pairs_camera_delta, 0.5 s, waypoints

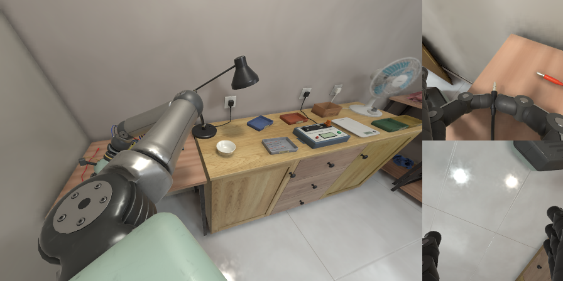R 482 552 197, 0 79 62, -71 -44 56, 126, tips 0 -75 145, 23 74 147, 0 74 147, -23 74 147. L -492 208 575, -49 87 -10, -70 -32 64, 1, tips 0 12 129, 23 -84 143, 0 -7 131, -23 -84 142. Base. Head 45 38. Camera 551, 0 -79 -62

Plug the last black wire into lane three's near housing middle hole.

R: position x=+0 y=+0 z=+0 rotation rx=+0.0 ry=+0.1 rz=+0.0 | L: position x=+20 y=-44 z=-9 rotation rx=-4.1 ry=+13.1 rz=+0.2 grip=-1 thumb thumb_x=+0 thumb_y=-7 thumb_z=-4 index index_x=+0 index_y=+0 index_z=+0 middle middle_x=+0 middle_y=+13 middle_z=-9 ring ring_x=+0 ring_y=+5 ring_z=+2 | base forward=+0 left=+0 turn_left=+0.0
